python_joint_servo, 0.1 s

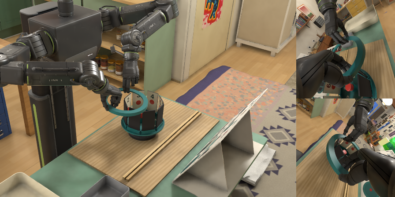R joints 114 62 -113 116 120 -53 -37, 436 -164 210, 0 -1 -100, 16 99 -1, 13, tips 12 27 104, 20 52 105, 6 53 106, -8 35 48, -18 34 43. L joints 110 32 -104 127 73 -50 50, 403 -24 211, 0 -1 -100, -58 81 -1, 13, tips 13 -25 104, 20 -51 106, 6 -51 106, -9 -35 47, -18 -35 43. Torso joints 758. Base. Camera 1185 -995 943, -48 70 -53, 81 59 4
right.servo_j([1.992, 1.084, -1.975, 2.032, 2.102, -0.921, -0.653])
right.gripper.move(0.013)
right.move_thumb(0.012, 0.027, 0.104)
right.move_index(0.020, 0.052, 0.105)
right.move_middle(0.006, 0.053, 0.106)
right.move_ring(-0.008, 0.035, 0.048)
right.move_little(-0.018, 0.034, 0.043)
left.servo_j([1.918, 0.563, -1.818, 2.215, 1.275, -0.869, 0.878])
left.gripper.move(0.013)
left.move_thumb(0.013, -0.025, 0.104)
left.move_index(0.020, -0.051, 0.106)
left.move_middle(0.006, -0.051, 0.106)
left.move_ring(-0.009, -0.035, 0.047)
left.move_little(-0.018, -0.035, 0.043)
torso.move(0.758)
base.move(0.000, 0.000, 0.000)

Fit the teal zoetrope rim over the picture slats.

right.servo_j([1.997, 0.927, -1.991, 2.042, 2.018, -0.790, -0.436])
right.gripper.move(0.000)
right.move_thumb(0.014, 0.041, 0.099)
right.move_index(0.019, 0.045, 0.103)
right.move_middle(0.005, 0.046, 0.102)
right.move_ring(-0.008, 0.034, 0.048)
left.servo_j([1.929, 0.759, -1.853, 2.228, 1.414, -0.820, 0.577])
left.gripper.move(0.000)
left.move_thumb(0.014, -0.039, 0.100)
left.move_index(0.018, -0.043, 0.103)
left.move_middle(0.005, -0.043, 0.102)
left.move_ring(-0.008, -0.035, 0.047)
